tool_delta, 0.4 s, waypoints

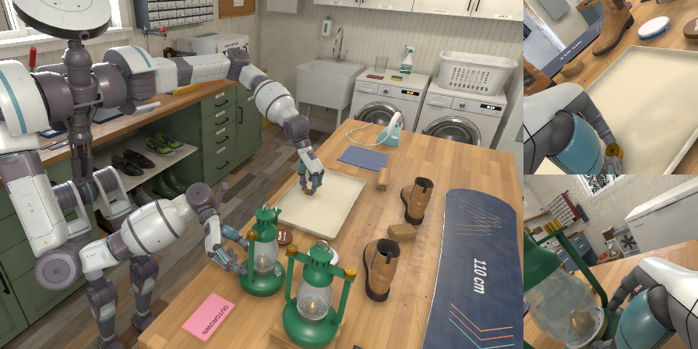R -14 718 733, 82 49 -30, -34 0 -94, 32, tips 28 22 153, 26 94 155, 9 54 91. L 219 747 1179, 0 100 0, -66 0 75, 7, tips 21 -38 153, 23 -77 155, 9 -55 82. Base. Camera 772, 2 50 86, 100 -4 0

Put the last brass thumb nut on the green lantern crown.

R488500508501497501501t493500500i496500500m500500500 L538477442499500497493t501485495i502514496m500499497
